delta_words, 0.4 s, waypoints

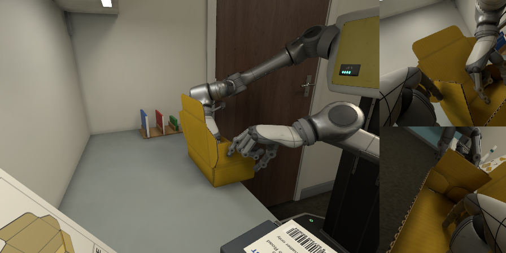R 71 325 608, 1 100 0, 14 -1 -99, 43, tips 12 9 133, 16 89 135, 7 47 78, -11 43 70. L 144 260 469, -47 87 18, 88 48 -5, 44, tips 12 -10 134, 16 -93 136, 7 -47 80, -11 -44 71. Base. Camera 343, -1 32 95, 100 2 0

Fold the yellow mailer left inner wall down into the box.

R right 1 down 12 away 2 tipaway 0 close 1t500500500i500501501m500500499r500500500 L left 10 down 4 away 16 tipnear 7 cw 6 tipleft 5 open 2t500501500i500498499m499500499r500500500 B500500500
